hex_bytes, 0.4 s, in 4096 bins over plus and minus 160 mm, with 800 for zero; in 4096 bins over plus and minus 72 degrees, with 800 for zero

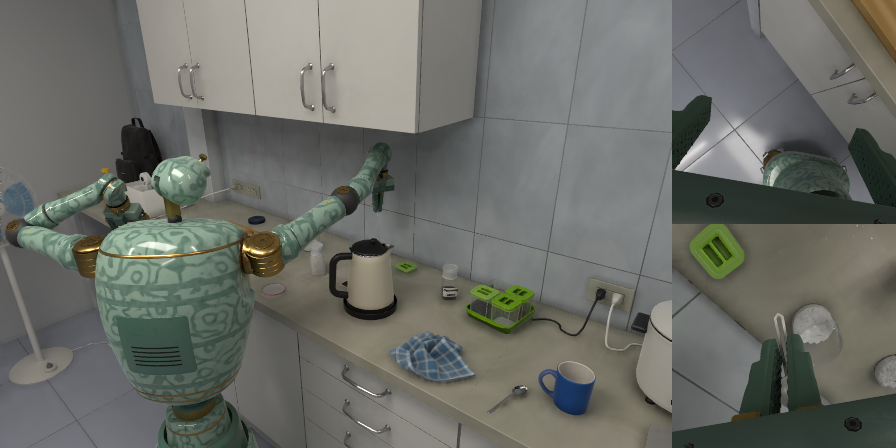R 137 574 1585, -2 100 7, -95 0 -31, 7. L -722 581 1442, 2 90 43, 100 0 -5, 110. Base. Camera 818, -1 37 93, 100 3 0

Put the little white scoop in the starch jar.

800800800800800800FFF8008008008008008000009EDA407FE
